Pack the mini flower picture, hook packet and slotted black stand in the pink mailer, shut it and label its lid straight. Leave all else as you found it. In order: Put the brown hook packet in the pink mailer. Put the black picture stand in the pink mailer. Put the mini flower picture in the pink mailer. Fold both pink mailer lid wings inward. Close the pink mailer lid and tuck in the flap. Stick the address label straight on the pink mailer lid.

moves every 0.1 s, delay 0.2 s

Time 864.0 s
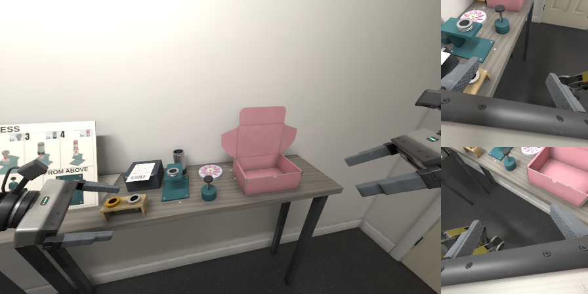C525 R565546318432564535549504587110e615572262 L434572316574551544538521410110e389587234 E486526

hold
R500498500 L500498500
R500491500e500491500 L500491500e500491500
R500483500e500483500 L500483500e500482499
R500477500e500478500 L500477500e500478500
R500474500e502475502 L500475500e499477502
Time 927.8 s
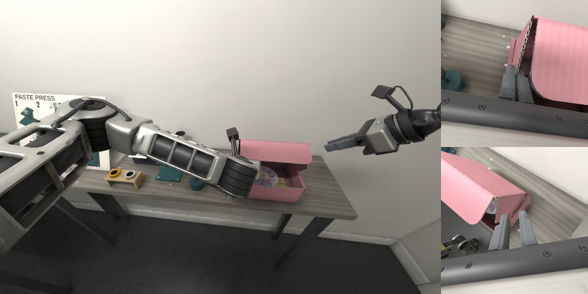C539 R574566339452574547569499572016e625532247 L509588341509562578599502487002e436536314 E506539

R466497506500483500500
R454502505499485499505
R448504505498485499500
R449505504498486499500
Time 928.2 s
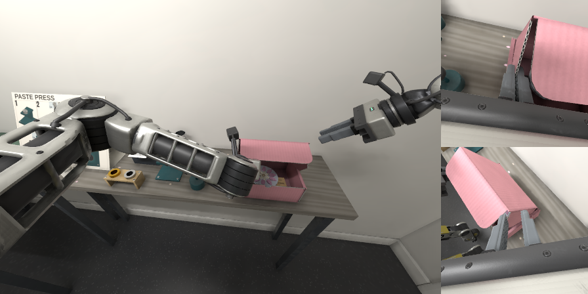C539 R565562341442573536551498586022e623531255 L509587341509562578599502487002e436536314 E506539

R456507503499488499500
R466509502499491499500
R481512500499495500500
R493513498500498500503
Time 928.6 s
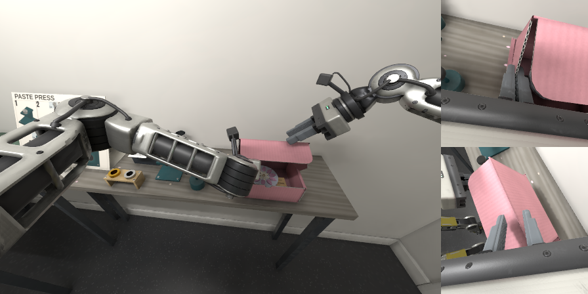C539 R543564343438575521531499595027e616532270 L509587341509562578599502487002e436536314 E506539

R499509498
L500500501500500500514
hold
hold
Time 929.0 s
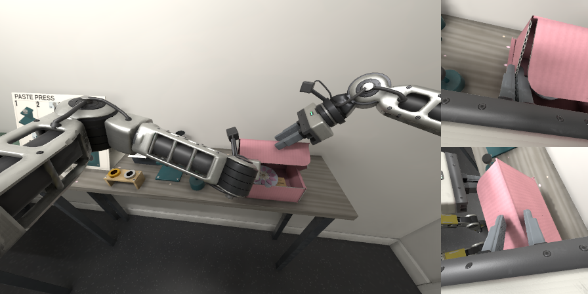C539 R538568343437575518526499596030e613533274 L509587341509562578599502487002e436536314 E506539

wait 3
L500500499499500500500
L500503492496500500500
L498506484492500501500
L493507481489499501500
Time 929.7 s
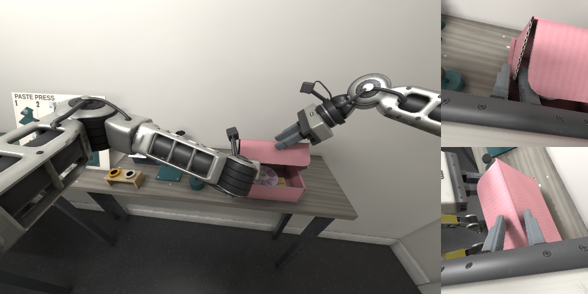C539 R538568342437575518526500596030e613534274 L509587341509562578599502487016e436536314 E506539

L488507481487500501500
L481505485485500502500
L478501488484501501495
R500503499 L486495487486503495500
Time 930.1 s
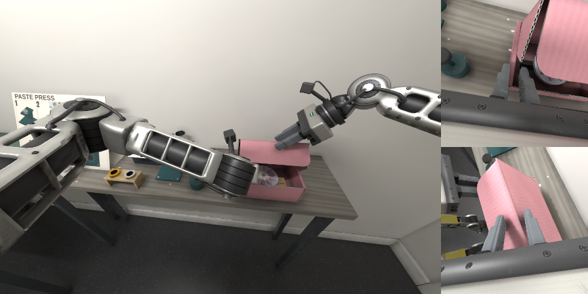C539 R538569342437575518526500596030e613534274 L506590334508573568599501487016e433537314 E506539

R500505498 L498490485489505489494
R500507497 L505487484492507486500
R500509496e502499498 L509485484494508485493
R500510495 L513485485494507485500
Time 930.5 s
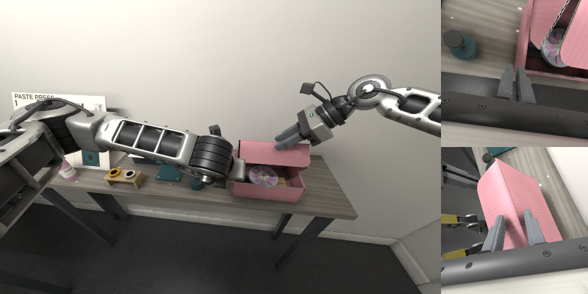C539 R538569342437575518526499596031e614534273 L501587326520585550598488482007e417537310 E506539

R500508495 L518486486493507485500
R501509495499501500497 L532490489493507488500
R501509495499501500496 L546494494493505491500e528505510
R501509495500500500509 L552498497494504494500e540504512
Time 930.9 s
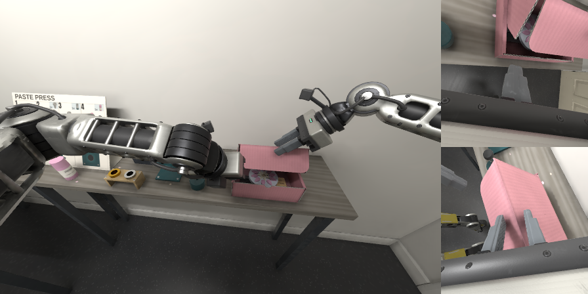C539 R538572340437575518526499596031e615534271 L508581320543582538590464474000e414539309 E506539

R500509495 L549501500496503496500e540503510
R500508495 L538504503497501498500
R500508496 L525506505499500499500
R500506497 L512508506
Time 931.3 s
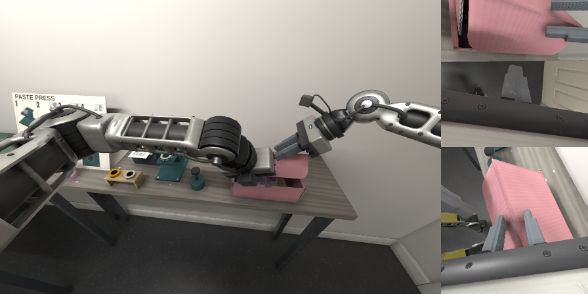C539 R537575338436575518526499596030e616535270 L527580319552580530585455472000e427541313 E506539

R501505498 L503510506
R501504499 L500512506
R501505498 L500513506
R500505498 L501513507
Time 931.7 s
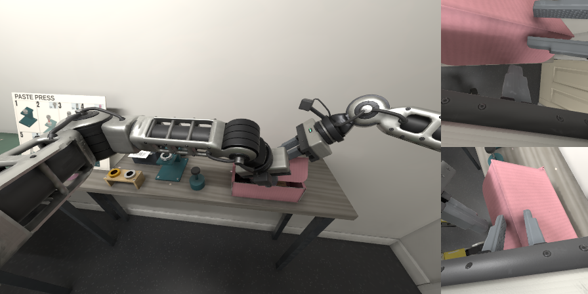C539 R537577336436575518526499596030e616536269 L534584321552580529585454473000e433543313 E506539

R500505498 L501513507
R500504498 L501511508
R501504498 L501510508
R501504498 L501509509
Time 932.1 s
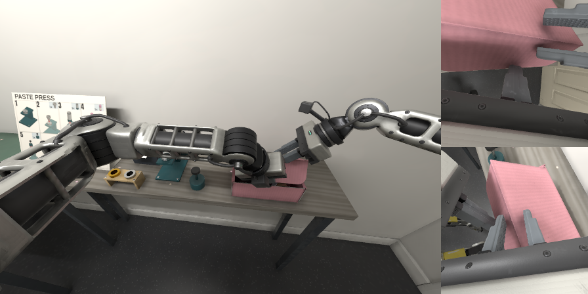C539 R537578335437575518527499596029e617536269 L534589324552580529585454473000e433546313 E506539

R500503498 L501508510
R500502499 L500505508
R500502499 L500503505
L500502503500500500500
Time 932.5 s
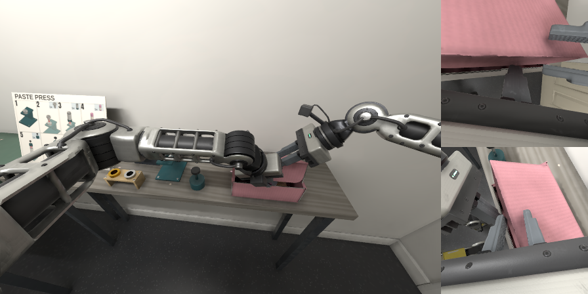C539 R537579334437575518527500596029e617537268 L535593328553580529585454473000e433548312 E506539

hold
hold
R500502499 L500503501
R500504498 L500506500
